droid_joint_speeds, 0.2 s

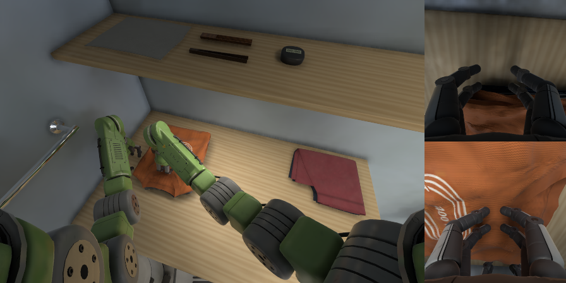R joints -44 38 3 56 143 113 22, 493 201 62, 6 6 -100, -97 26 -4, 17, tips 18 -17 146, 18 16 147, -18 17 147, -18 -17 147. L joints 21 7 37 56 136 122 -79, 526 384 49, 2 5 -100, 97 -26 0, 52, tips 19 34 146, 18 -34 147, -18 -33 147, -18 34 147. Torso joints 738. Base. Head 0 54. Camera 107 2 795, 58 0 -81, 0 -100 0

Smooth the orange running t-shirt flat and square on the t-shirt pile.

[0.00, 0.00, 0.01, 0.01, -0.02, 0.03, -0.02, 0.86, 0.000, 0.000, 0.000, 0.000, 0.000, 0.000, 0.000, 0.000, 0.000, 0.000, 0.000, 0.000, 0.00, 0.00, 0.00, 0.00, 0.00, 0.00, 0.00, 0.59, 0.000, 0.000, 0.000, 0.000, 0.000, 0.000, 0.000, 0.000, 0.000, 0.000, 0.000, 0.000, 0.000, 0.000, 0.000, 0.00, 0.00, 0.00]
